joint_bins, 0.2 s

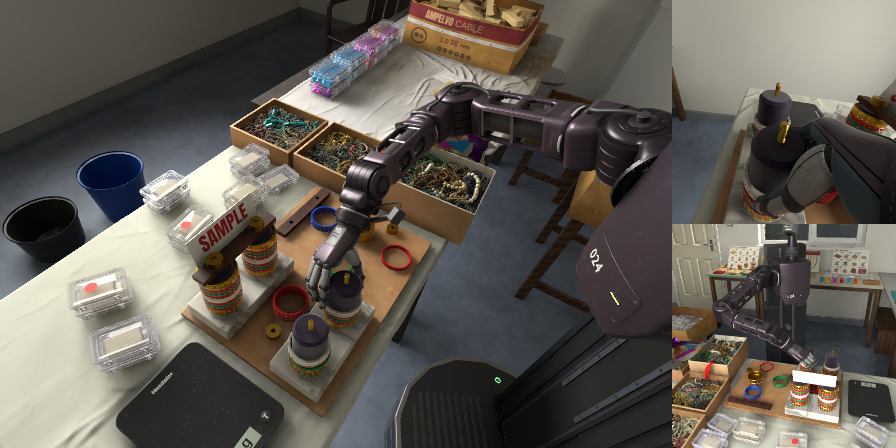R joints 65 51 -84 104 91 -35 13, 469 -57 105, -25 41 -87, 79 61 6, 65, tips 15 3 105, 18 84 106, 4 78 105, -11 85 102, -24 84 88. Torso joints 639. Base. Camera 497 326 693, -1 -68 -73, -99 -7 8

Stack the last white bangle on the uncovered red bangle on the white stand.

128 128 128 128 128 128 128 159 128 128 128 128 128 128 128 128 128 128 128 128 128 128 128 128 128 128 128
